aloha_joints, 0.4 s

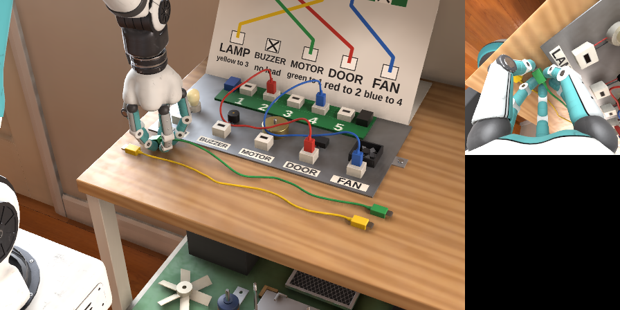R joints -9 28 113 0 40 100, 540 75 836, -1 0 -100, -1 -100 1, 32, tips 0 -33 147, 15 -5 148, 12 16 147, -11 16 147, -14 -4 148. Torso joints 613. Base. Camera -264 -532 1583, 68 39 -62, 47 -88 -4
[-0.156, 0.484, 1.965, -0.005, 0.698, 1.743, 0.20, 0.000, -0.033, 0.147, 0.015, -0.005, 0.148, 0.012, 0.016, 0.147, -0.011, 0.016, 0.147, -0.014, -0.004, 0.148, 0.613, 0.000, 0.000, 0.000]

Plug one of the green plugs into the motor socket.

[-0.157, 0.489, 1.965, -0.009, 0.694, 1.748, 0.19, 0.000, -0.034, 0.147, 0.011, -0.004, 0.148, 0.011, 0.015, 0.147, -0.011, 0.015, 0.147, -0.011, -0.005, 0.148, 0.613, 0.000, 0.000, 0.000]
